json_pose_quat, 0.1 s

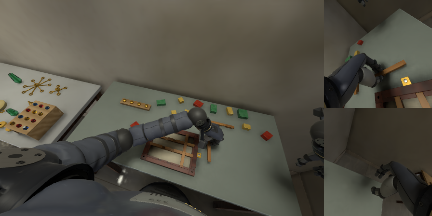R 358 -443 164, 0 0 -100, -17 -98 1, 35, tips 15 22 124, 24 71 125, 6 72 126, -10 40 66, -21 39 60. L 418 -140 34, 0 0 -100, -17 99 0, 9, tips 14 -33 124, 24 -56 126, 6 -58 125, -10 -40 63, -19 -35 59. Base. Camera 122 20 634, 58 17 -80, 28 -96 0
{"right": {"position": [0.358, -0.443, 0.164], "rotation": [0.002, 0.996, -0.087, -0.002], "gripper": 0.035, "thumb": [0.015, 0.022, 0.124], "index": [0.024, 0.071, 0.125], "middle": [0.006, 0.072, 0.126], "ring": [-0.010, 0.040, 0.066], "little": [-0.021, 0.039, 0.060]}, "left": {"position": [0.418, -0.140, 0.034], "rotation": [0.000, -0.086, 0.996, -0.001], "gripper": 0.009, "thumb": [0.014, -0.033, 0.124], "index": [0.024, -0.056, 0.126], "middle": [0.006, -0.058, 0.125], "ring": [-0.010, -0.040, 0.063], "little": [-0.019, -0.035, 0.059]}, "base": [0.000, 0.000, 0.000]}

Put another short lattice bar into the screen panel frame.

{"right": {"gripper": 0.034, "thumb": [0.016, 0.022, 0.124], "little": [-0.022, 0.039, 0.059]}, "left": {"position": [0.413, -0.126, 0.060], "rotation": [0.000, -0.077, 0.997, 0.000], "gripper": 0.000, "thumb": [0.018, -0.055, 0.117], "index": [0.021, -0.043, 0.121], "middle": [0.005, -0.050, 0.121], "ring": [-0.010, -0.040, 0.062], "little": [-0.018, -0.036, 0.060]}}
